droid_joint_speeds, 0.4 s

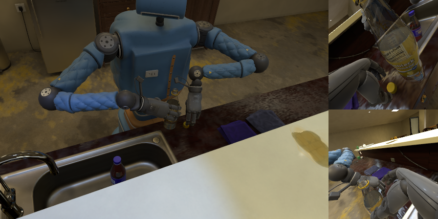R joints 66 60 -59 130 101 -43 41, 388 -68 179, -46 66 -60, 82 57 0, 85, tips 17 -4 124, 28 96 125, 6 98 124, -17 99 121. L joints 98 31 -104 140 40 -83 95, 390 53 55, 0 0 -100, -93 36 0, 46, tips 17 -16 123, 26 -78 125, 6 -78 124, -13 -40 67. Torso joints 273. Camera 1040 -462 923, -61 35 -71, 41 91 10

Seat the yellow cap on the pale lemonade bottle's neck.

[-0.12, -0.16, -0.20, 0.15, -0.59, 0.15, 0.38, 0.19, -0.002, 0.002, 0.001, 0.001, -0.005, 0.000, 0.000, -0.004, 0.000, 0.001, -0.001, -0.003, -0.20, -0.04, -0.14, -0.11, -0.29, 0.05, 0.02, 0.52, 0.000, 0.000, 0.000, 0.000, 0.000, 0.000, 0.000, 0.000, 0.000, 0.000, 0.000, 0.000, 0.000]
